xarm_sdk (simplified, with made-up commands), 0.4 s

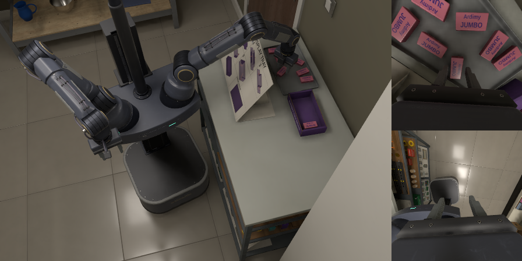R 317 -226 283, 0 0 -100, 0 -100 0, 60. L 112 702 37, 0 0 -100, 93 37 0, 42. Base. Camera 1081 -146 1545, -48 17 -86, 43 90 -6
right.set_servo_cartesian([316.9, -225.8, 282.6, 180.0, 0.2, 0.0])
right.set_gripper_position(461)
left.set_servo_cartesian([111.8, 702.4, 36.7, 179.8, -0.1, 111.6])
left.set_gripper_position(322)
base.move(0.0, 0.0, 0.0)

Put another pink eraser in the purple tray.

right.set_servo_cartesian([316.6, -226.2, 282.6, 180.0, 0.1, 0.0])
left.set_servo_cartesian([112.1, 702.0, 20.0, 179.9, -0.1, 111.6])
left.set_gripper_position(137)
base.move(-0.1, 0.1, 0.0)
